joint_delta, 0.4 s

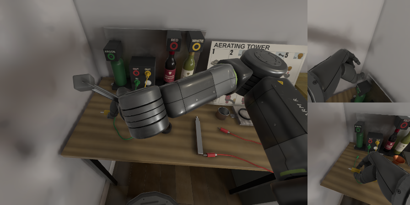R joints 97 16 -83 130 -132 92 -44, 369 89 1035, 12 56 -82, 98 -20 0, 4, tips 16 34 124, 16 59 125, 7 45 63, -10 43 56, -22 42 51. L joints 143 13 -111 88 -121 94 -31, 592 84 1327, 87 -7 -50, -27 -90 -34, 17, tips 15 -24 124, 15 -70 125, 7 -44 74, -10 -40 66, -22 -40 59. Torso joints 263. Base. Head -7 44. Camera 107 -10 1352, 67 -8 -74, -12 -99 1

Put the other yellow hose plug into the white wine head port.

R613614545599652589612497t502518494i503483493m500500500r500500500l500500500 L501500500499501501499499t500500500i500500500m500500500r500500499l500500500 B500500500
